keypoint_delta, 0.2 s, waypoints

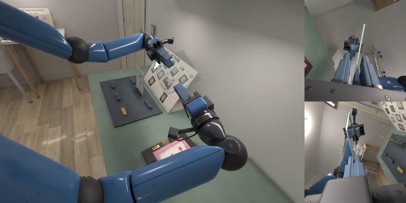R 101 258 369, -35 -8 93, 41 88 24, 1. L 76 231 513, 42 4 -91, -41 -88 -23, 24. Base. Camera 624, 4 65 76, 100 -5 0

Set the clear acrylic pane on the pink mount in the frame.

R500500499501504501498496499 L499499501501501499501501499 B500500500
